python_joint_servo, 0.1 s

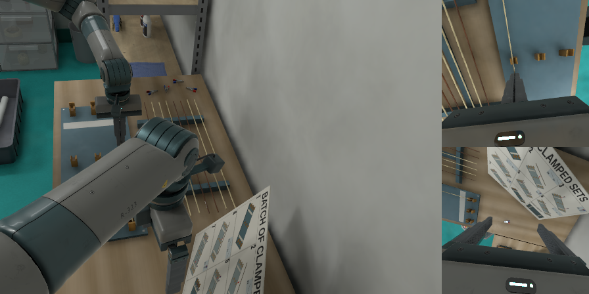R joints -6 97 -1 127 91 -80 37, 396 -494 303, 0 0 -100, 0 -100 0, 128. L joints 57 26 -93 110 -124 85 -11, 452 65 50, 0 0 -100, -99 14 0, 1. Torso joints 862. Base. Camera 271 -829 917, 38 62 -69, 90 -41 14
right.servo_j([-0.113, 1.687, -0.023, 2.211, 1.583, -1.392, 0.643])
right.gripper.move(0.128)
left.servo_j([0.990, 0.453, -1.615, 1.928, -2.167, 1.484, -0.197])
left.gripper.move(0.001)
torso.move(0.862)
base.move(0.000, 0.000, 0.000)

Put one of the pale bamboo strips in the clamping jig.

right.servo_j([-0.119, 1.688, -0.018, 2.209, 1.583, -1.391, 0.642])
left.servo_j([0.991, 0.451, -1.614, 1.924, -2.167, 1.483, -0.199])
left.gripper.move(0.000)
